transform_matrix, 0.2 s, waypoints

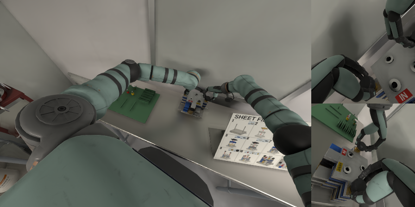R 592 -13 159, 0 0 -100, 28 96 0, 28, tips 13 18 105, 18 59 106, 3 59 106. L 574 118 159, 0 0 -100, -97 -24 0, 28, tips 13 -18 105, 18 -58 106, 4 -59 106. Base. Head 33 54. Camera 59 40 673, 50 32 -81, 54 -84 0
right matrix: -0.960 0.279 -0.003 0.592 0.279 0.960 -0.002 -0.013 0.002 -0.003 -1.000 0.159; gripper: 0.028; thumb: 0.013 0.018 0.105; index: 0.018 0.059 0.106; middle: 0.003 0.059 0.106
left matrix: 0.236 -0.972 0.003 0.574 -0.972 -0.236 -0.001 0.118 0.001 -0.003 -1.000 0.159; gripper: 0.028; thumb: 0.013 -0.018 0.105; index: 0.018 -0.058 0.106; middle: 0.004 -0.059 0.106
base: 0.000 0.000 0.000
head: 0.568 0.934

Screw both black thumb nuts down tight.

right matrix: -0.954 0.301 -0.003 0.591 0.301 0.954 -0.004 -0.013 0.002 -0.004 -1.000 0.158; gripper: 0.011; thumb: 0.014 0.036 0.100; index: 0.017 0.046 0.103; middle: 0.004 0.053 0.104
left matrix: 0.215 -0.977 0.001 0.573 -0.977 -0.215 0.000 0.118 0.000 -0.001 -1.000 0.159; gripper: 0.011; thumb: 0.014 -0.036 0.100; index: 0.017 -0.047 0.103; middle: 0.004 -0.054 0.104
head: 0.567 0.934
